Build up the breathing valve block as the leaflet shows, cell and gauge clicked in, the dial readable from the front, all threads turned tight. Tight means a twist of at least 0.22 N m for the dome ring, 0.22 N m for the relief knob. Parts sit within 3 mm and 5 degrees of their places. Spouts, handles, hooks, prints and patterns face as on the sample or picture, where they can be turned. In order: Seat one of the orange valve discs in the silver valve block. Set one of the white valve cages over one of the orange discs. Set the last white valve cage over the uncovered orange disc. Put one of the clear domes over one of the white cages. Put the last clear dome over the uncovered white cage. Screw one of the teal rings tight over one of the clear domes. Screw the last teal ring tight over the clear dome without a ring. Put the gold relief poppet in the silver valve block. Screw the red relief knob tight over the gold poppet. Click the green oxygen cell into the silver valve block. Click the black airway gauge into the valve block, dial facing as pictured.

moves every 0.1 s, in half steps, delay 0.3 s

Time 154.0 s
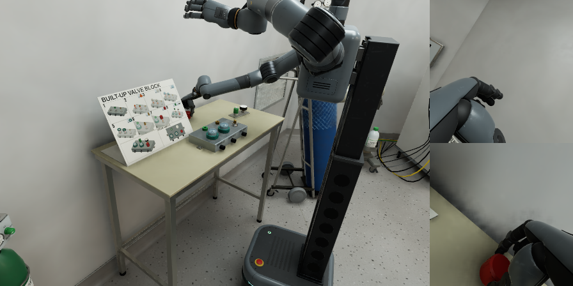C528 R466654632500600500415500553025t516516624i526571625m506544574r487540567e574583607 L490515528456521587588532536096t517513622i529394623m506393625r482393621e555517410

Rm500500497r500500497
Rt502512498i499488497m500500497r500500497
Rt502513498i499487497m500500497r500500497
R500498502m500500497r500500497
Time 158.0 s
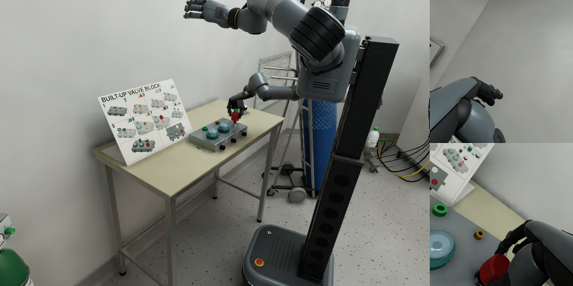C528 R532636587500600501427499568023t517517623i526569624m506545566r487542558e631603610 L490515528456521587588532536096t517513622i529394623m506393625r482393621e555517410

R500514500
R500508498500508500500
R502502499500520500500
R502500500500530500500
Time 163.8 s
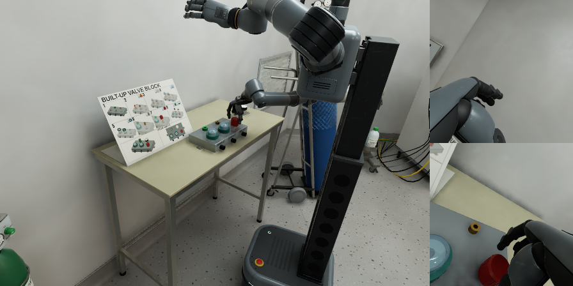C528 R533641587501600501447499585041t517507623i527586625m506544574r487541566e628607602 L490515528456521587588532536096t517513622i529394623m506393625r482393621e554517410

hold
R509502490
R519506482
R523506483
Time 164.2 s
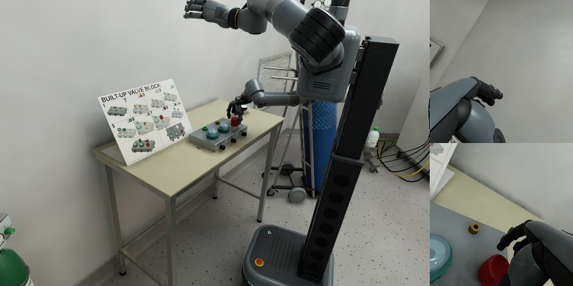C528 R533641588501600501447499585041t517507623i527586625m506544574r487541566e628607602 L490515528456521587588532536096t517513622i529394623m506393625r482393621e555517410

R522502487
R528502494 L501500502
R535502500i500494501
R539502493i499490501
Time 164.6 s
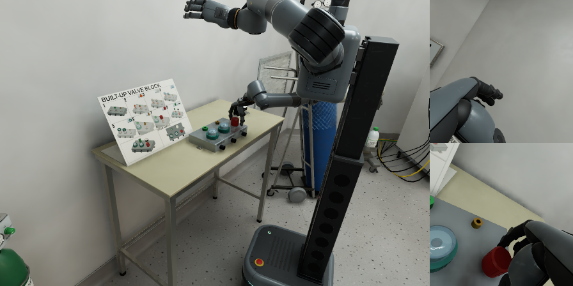C528 R536642585501600501447499585042t517507623i527587625m506544574r487541566e631607601 L490515528456521587588532536096t517513622i529394623m506393625r482393621e555517410

R536500480500500500500i499488501e524496502
R524500469i499486501
R508500459i499485501
R487500454i499489500 L496500493
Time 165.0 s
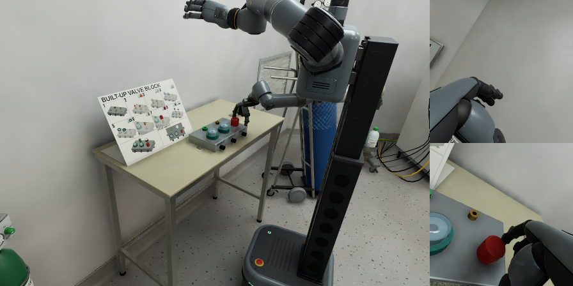C528 R542642585500600502448499585046t517507623i528594624m506544574r487541566e637606601 L489515528456521587588532536096t517513622i529394623m506393625r482393621e554517410

R471502458i500495500
R461502472i500501500
R460504488i501505500
R462504505i501507500
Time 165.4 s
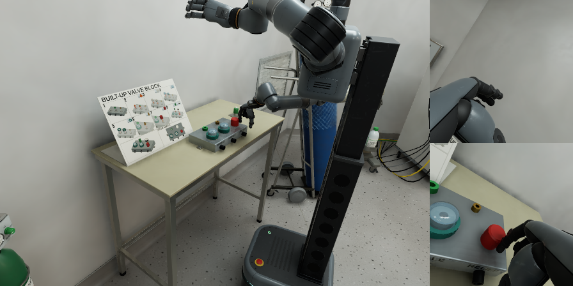C528 R546642578500600502449498586038t517507623i526578625m506544574r487541566e637607598 L491515528456521587587532536096t517513622i529394623m506393625r482393621e554517410

R469502519i501508500 L501500506
R476500529i501510500 L501500504
R487502536i501509500e497494520
R505502540i501508500e510492525
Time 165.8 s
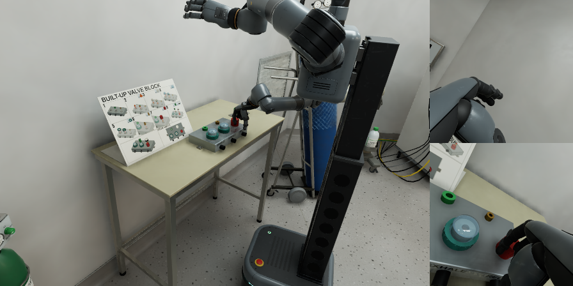C528 R537642574500600502447499585037t517508623i526578625m506544574r487541566e628609595 L490515527456521587587532536096t517513622i529394623m506393625r482393621e555517410

R516500543i501506500
R509500541 L505498505
R492500535498502501500i500498500
R487500521i500497500 L502498499
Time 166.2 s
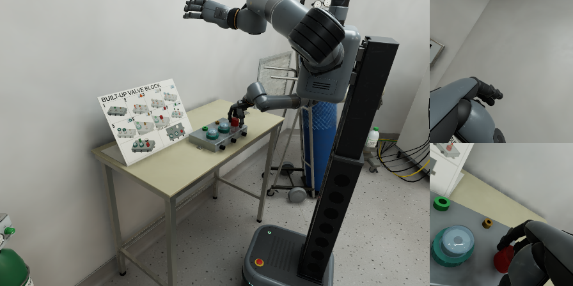C528 R534642581500600502446499584044t517507623i528590625m506544574r487541566e630607600 L489515527456521587588532536096t517513622i529394623m506393625r482393621e555517410

R489500510498496500500i500496500
R493500504500468500500
R495500503500438500500e529468567
R498498501498424500500
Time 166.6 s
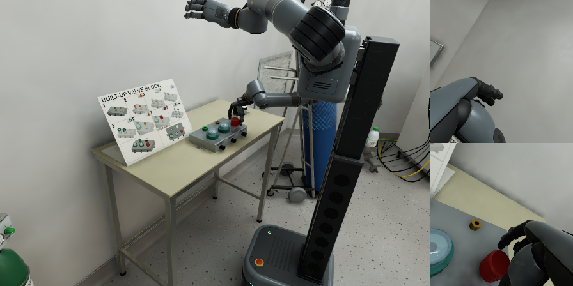C528 R534642587500600500447500585043t517507623i527588625m506544574r487541566e630607602 L490515528456521587588532536096t517513622i529394623m506393625r482393621e554517410

R498498501498422500500 L503500503
R496498501498422501500e520442577 L500500500
R496498499498422501500
R497498497500424500500 L498500500
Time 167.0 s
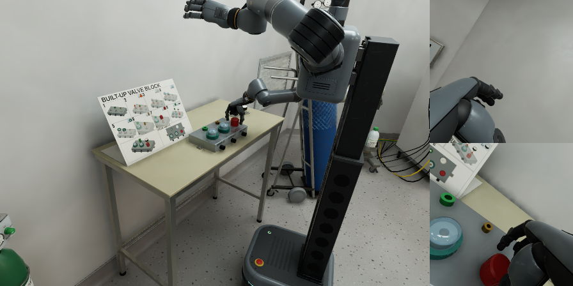C528 R533642588501600500419500559041t517507623i527586625m506544574r487541566e634601613 L490515528456521587588532536096t517513622i529394623m506393625r482393621e554517410

R498500500500424500500
R498500500498422500500e470416571
R498498500498422500500
R496498499498424500500
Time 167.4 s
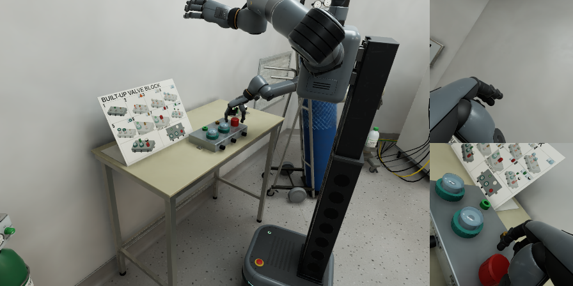C528 R532642588500600501400500505041t517507623i527586625m506544574r487541566e637588629 L490515528456521587588532536096t517513622i529394623m506393625r482393621e554517410

R497498497498424500500
R496498499498422500500
R498498500499428498500e434452517
R498498500499456498500 L500500500
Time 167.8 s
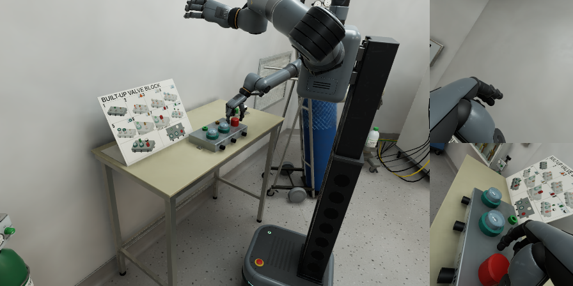C528 R532642587500600501414500449041t517507623i527586625m506544574r487541566e628571642 L490515528456521587587532536096t517513622i529394623m506393625r482393621e554517410

R501498496498484500500
hold
hold
hold
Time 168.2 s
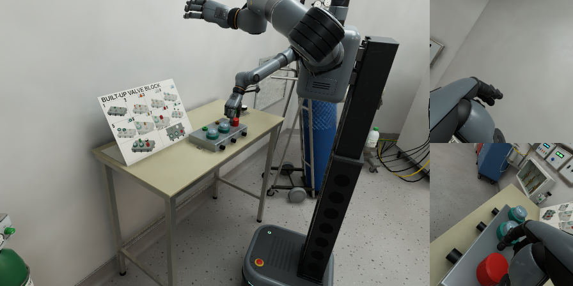C528 R531642587500600500447500415041t517507623i527586625m506544574r487541566e616560646 L489515528456521587588532536096t517513622i529394623m506393625r482393621e554517410

hold
Rt500504500i500495500
R500498500
Ri500495500
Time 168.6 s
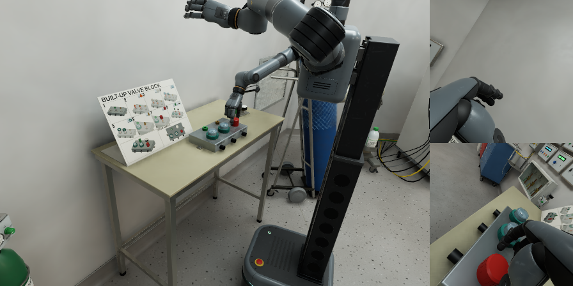C528 R531642587500600500448500414041t517507623i527586625m506544574r487541566e616560646 L490515528456521587587532536096t517513622i529394623m506393625r482393621e554517410

R500500500t500504500i500495500
Ri500495500
Ri500495500
Rt500503500i500495500
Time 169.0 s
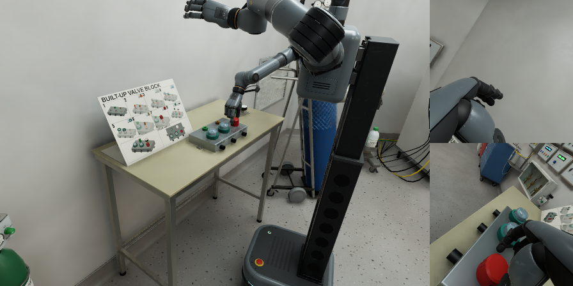C528 R531642587500600500448500415036t517511623i527581625m506544574r487541566e616560646 L490515528456521587588532536096t517513622i529394623m506393625r482393621e554517410

Rt499504500i499495500
R502500500i499495500
Rt500499500i500495500
R500500500i499495500
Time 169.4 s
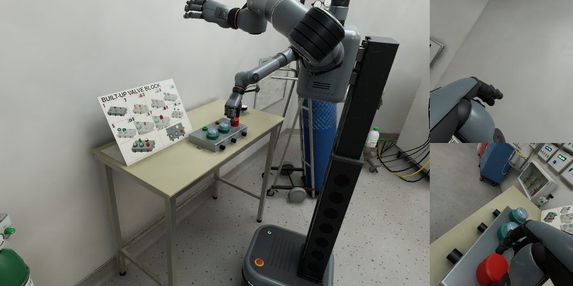C528 R531642587500600500448500415029t517514623i526574625m506544574r487541566e615560646 L490515528456521587588532536096t517513622i529394623m506393625r482393621e554517410

R500500500500504500500i499495500
R500500502500524500500t500509499i499493498
R501500502500546500500t501526495i498479492m500500498r500500498
R501500502500556500500t503538490i497468485m500500497r500500497
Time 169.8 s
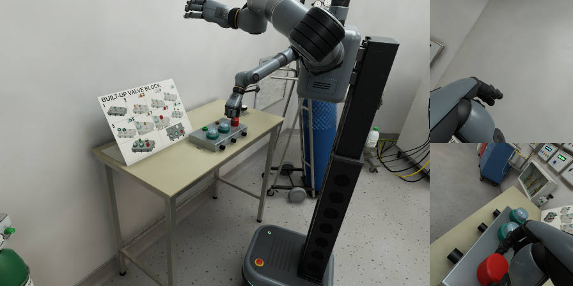C528 R531642587500600500448500415026t517514623i526570625m506544574r487541566e616560646 L490515528456521587588532536096t517513622i529394623m506393625r482393621e554517410

R501500502500558502500t505538489i497466484
R501498502500558502500t507538488i497465483m500500497r500500497
R500500502502560500500t509539486i497463481m500500497r500500497
R500500502502560500500t510539487m500500497
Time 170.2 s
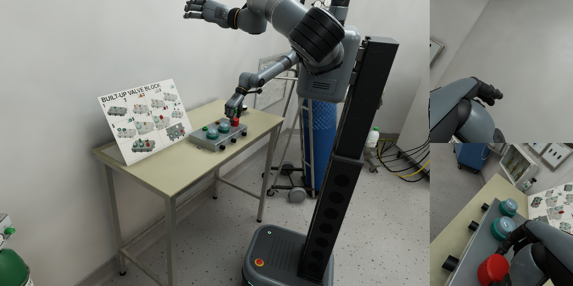C528 R531642587501600500426500433022t514518623i525567624m506544573r487541565e622564645 L490515528456521587588532536096t517513622i529394623m506393625r482393621e554517410

R501498502501558502500t511539486m500500497r500500497
R501500502501558502500m500500497
R502500500500558500500
R502498500500558500500t512539487m500500497r500501498
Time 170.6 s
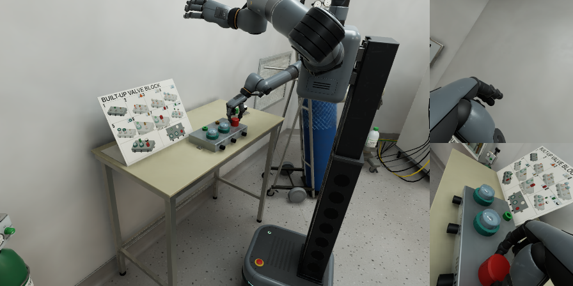C528 R532642587500600499403500477020t512519623i525567624m506544569r487541561e634580636 L490515528456521587588532536096t517513622i529394623m506393625r482393621e554517410

R502500500502558500500
R502500499502558500500
R502498499502558500500t513539486m500501498r500501498e484544447
R502500499500560500500
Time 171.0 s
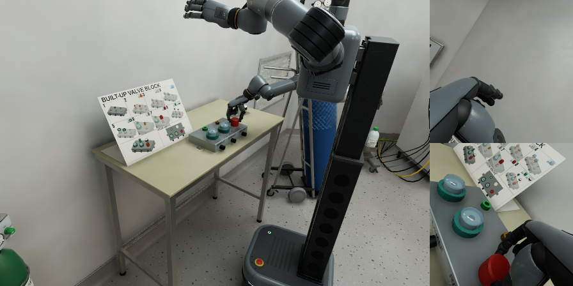C528 R532642588500600499402500521020t512519623i525567624m506544565r487541558e637592624 L490515528456521587588532536096t517513622i529394623m506393625r482393621e554517410

R502500499500558500500
R502498499500544500500t517539486r500501500
R504498499502528499500
R502500500500494500500t520538486
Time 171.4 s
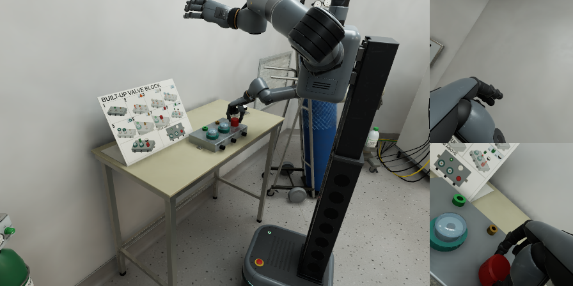C528 R532642588499600499417500556020t509520622i525567624m506545563r486542557e635599616 L489515528456521587588532536096t517513622i529394623m506393625r482393621e554517410

hold
Rt520539486
hold
hold
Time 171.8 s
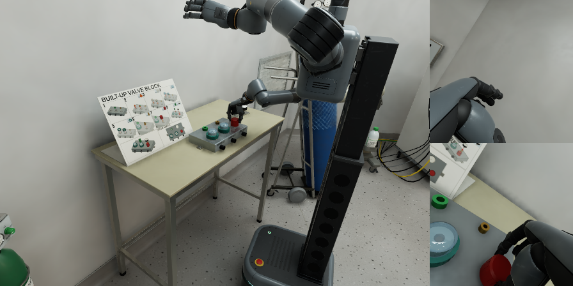C528 R532642588499600499426500567020t509520622i525567624m506545563r486543557e634602611 L489515528456521587588532536096t517513622i529394623m506393625r482393621e554517410

R500498498t514528493i498472489
Rt505508499i499491498
Rt500499500i500501500
Rt500499500i500501500
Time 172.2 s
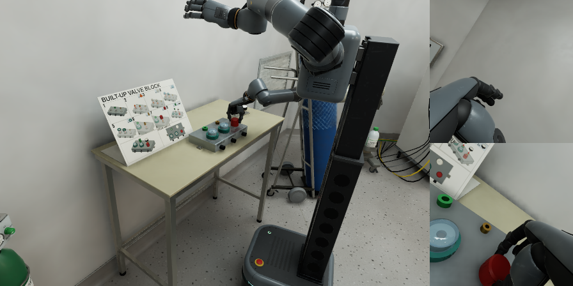C528 R532642588499600499425500566020t510520623i525567624m506545563r486543557e634602611 L490515528456521587588532536096t517513622i529394623m506393625r482393621e554517410

Rt501498500i500501500
R500496500t501498500i500501500
R500486500t503494500i501505500m500499502r500499502
R501474502t505490500i501513499m500499507r500498506
R502464511t505493501i501512500m500499508r500497507
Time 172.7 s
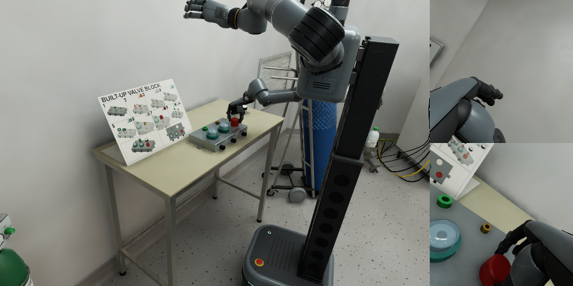C528 R532642588499600499426500567024t509518623i526570625m506545563r486543557e634602611 L490515528456521587588532536096t517513622i529394623m506393625r482393621e554517410

R503462521t504498501i500506500m500499507r500498506
R509474549498504501500m500500505r500499504
R512486579493508504500t502502500m500500504r500500503e540474532
R515496598490510506500i500499500
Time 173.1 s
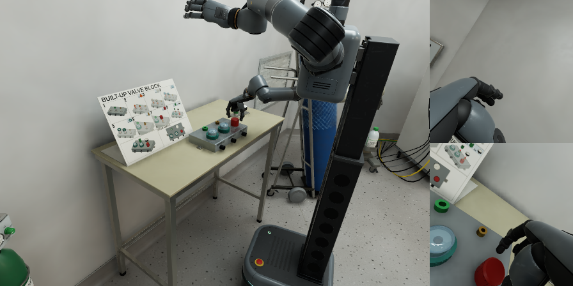C528 R533637589499600499426500567037t514509623i527581625m506544569r487541562e633602611 L490515528456521587588532536096t517513622i529394623m506393625r482393621e554517410

R516504605490510508500
R518510605492510508500
R518512605492512508500
R516514605490512508500e535470517
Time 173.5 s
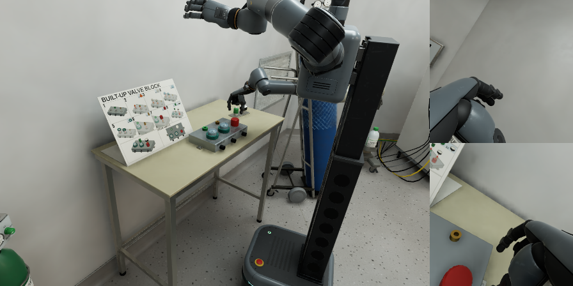C528 R535633607496600493430502571035t516511623i527582625m506544575r487540566e643595618 L490515528456521587588532536096t517513622i529394623m506393625r482393621e554517410

R516516605490512508500e528472519
R514520602492510506500
R514524594492510506500
R509528574495508505500
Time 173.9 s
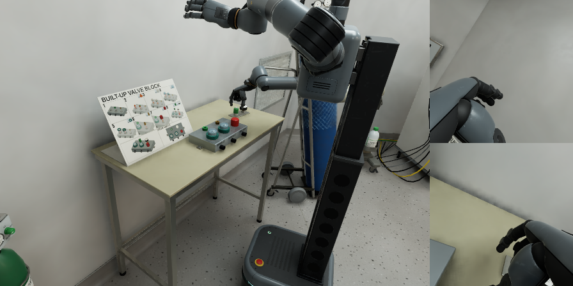C528 R538636627490599487435503576035t516511623i527581625m506544575r487540566e650591621 L490515528456521587588532536096t517513622i529394623m506393625r482393621e554517410

R506532551
R502528527500502502500
R498520508
R498512500
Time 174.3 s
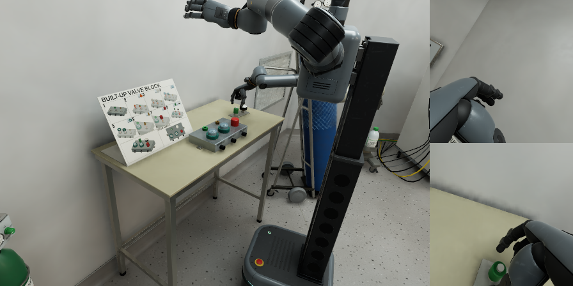C528 R540642648484597482441506581035t516511623i527581625m506544575r487540566e652587623 L490515528456521587588532536096t517513622i529394623m506393625r482393621e554517410

hold
hold
hold
R498510500t500504500i499495500
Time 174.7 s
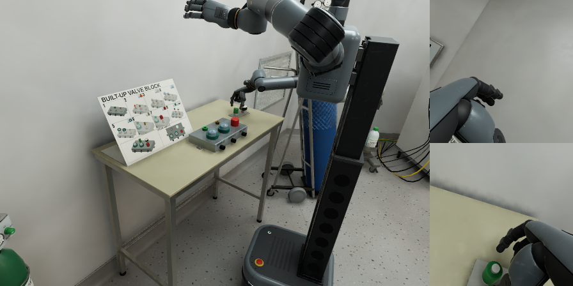C528 R540646651483597481441505581035t516511623i527581625m506544575r487540566e652589623 L490515528456521587588532536096t517513622i529394623m506393625r482393621e554517410

R498522500
R499524498t500504500i499495500
R498518500t500504500i499495500
R498510500i499495500
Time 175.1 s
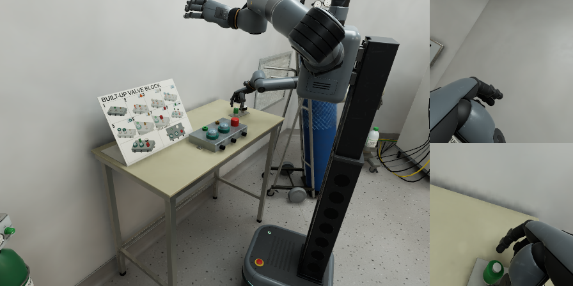C528 R540649650483597481441505581031t517514623i526578625m506544575r487540566e651589622 L490515528456521587588532536096t517513622i529394623m506393625r482393621e554517410

Rt500504500i499495500
Rt500504500i499495500
Rt500504500i499495500
Rt500504500i499495500
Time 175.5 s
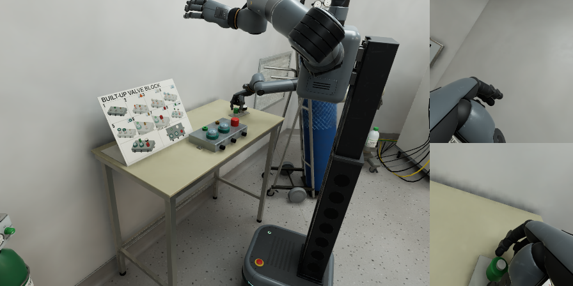C528 R539651650483597482441505581024t517517623i526572625m506544575r487540566e650590621 L490515528456521587588532536096t517513622i529394623m506393625r482393621e554517410

Rt500504500i499495500
Rt500504500i499495500
Rt500504500i499494500
Rt501504499i500494498
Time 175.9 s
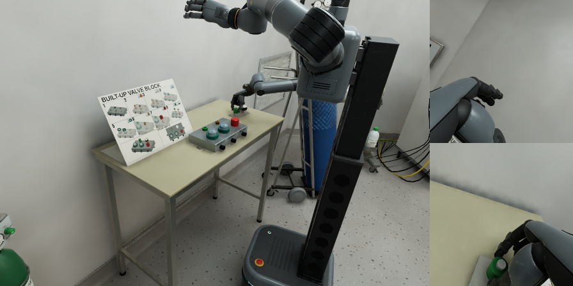C528 R539651650483597482441505581017t517522623i525566625m506544575r487540566e650590621 L490515528456521587588532536096t517513622i529394623m506393625r482393621e554517410

Rt502515496i499485494m500500497r500500498
Rt503525492i498476489r500500497
Rt503528491i498475488m500500497
Rt504528491i498474488m500500497r500500497
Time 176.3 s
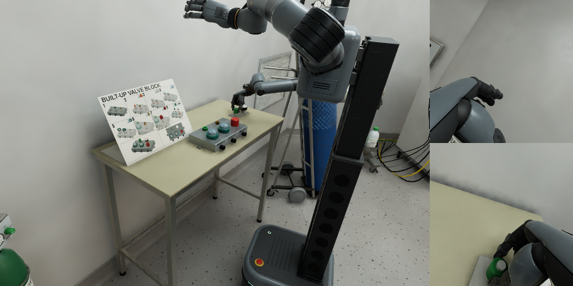C528 R539651650483597482441505581014t516523623i525563625m506544575r487540566e650590621 L490515528456521587588532536096t517513622i529394623m506393625r482393621e554517410

Rm500500497r500500497
Rt507527492m500500497
Rm500500497r500500497
hold
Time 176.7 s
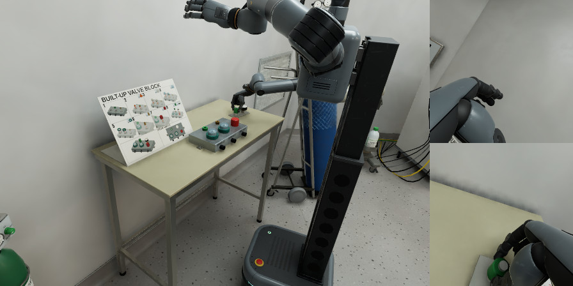C528 R539651650483597482441505581012t513525623i525562624m506544571r487540563e650590621 L490515528456521587588532536096t517513622i529394623m506393625r482393621e554517410

R501500502m500500497r500501497
hold
Rt508527491m500500497r500501498
hold
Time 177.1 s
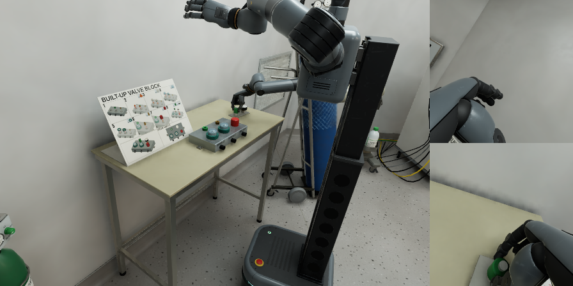C528 R539651650483597482441505581012t514525623i525562624m506544567r487540559e650590621 L490515528456521587588532536096t517513622i529394623m506393625r482393621e554517410

hold
R502488500m500501499r500501499
R500472498
R495460488e501486513
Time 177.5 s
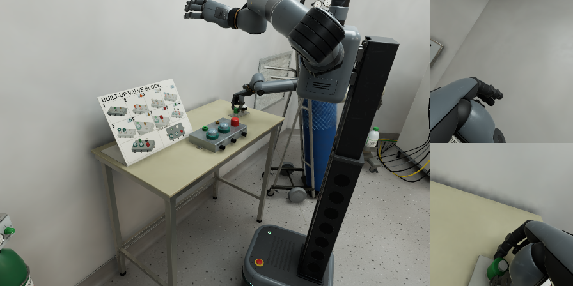C528 R539651650483597482441505581012t515525623i525562624m506544564r487541557e650590621 L490515528456521587588532536096t517513622i529394623m506393625r482393621e554517410

R486454474
R469458449502498499500
R456466426
R448472411500500498500
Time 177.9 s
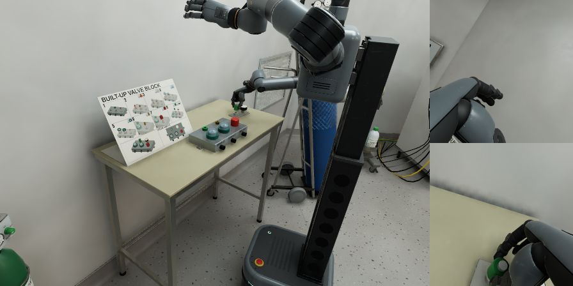C528 R538643648483597482442505581012t515525623i525562624m506545563r486542556e651588623 L490515528456521587587532536096t517513622i529394623m506393625r482393621e554517410

R445480406501500496500
R447484407e435528486
R447486407500500498500e434526484
R447486407500500498500e430526477
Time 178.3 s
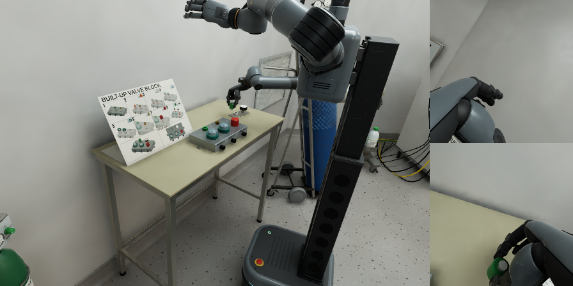C528 R528637629485597483441505581012t515525623i525562624m506545563r486542556e641595620 L490515528456521587588532536096t517513622i529394623m506393625r482393621e554517410

R447486407500500498500e425524471
R447488407501500496500e423520469
R447488407e420516464
R445488406500500498500t508528491e421512460
